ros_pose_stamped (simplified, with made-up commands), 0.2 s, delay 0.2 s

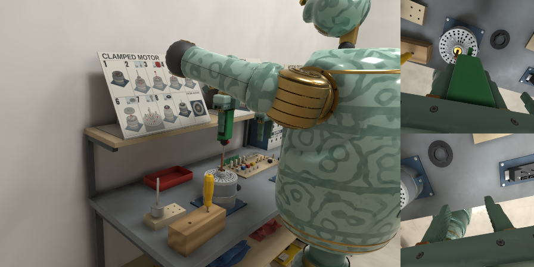R 369 -224 236, -1 1 -100, -1 -100 -1, 56. L 419 -24 293, -1 1 -100, 8 -100 -1, 42. Base. Camera -194 779 548, 65 -71 -27, -73 -68 5
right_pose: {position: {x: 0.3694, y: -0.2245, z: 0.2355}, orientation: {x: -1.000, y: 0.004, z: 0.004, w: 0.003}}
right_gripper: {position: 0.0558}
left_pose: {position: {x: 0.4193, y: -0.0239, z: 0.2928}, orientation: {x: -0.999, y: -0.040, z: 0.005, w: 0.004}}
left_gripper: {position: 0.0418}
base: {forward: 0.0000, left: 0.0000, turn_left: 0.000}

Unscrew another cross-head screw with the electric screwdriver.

right_pose: {position: {x: 0.3692, y: -0.2243, z: 0.2353}, orientation: {x: -1.000, y: 0.004, z: 0.005, w: 0.003}}
left_pose: {position: {x: 0.4272, y: -0.0239, z: 0.2791}, orientation: {x: -0.999, y: -0.040, z: 0.002, w: 0.003}}
left_gripper: {position: 0.0318}
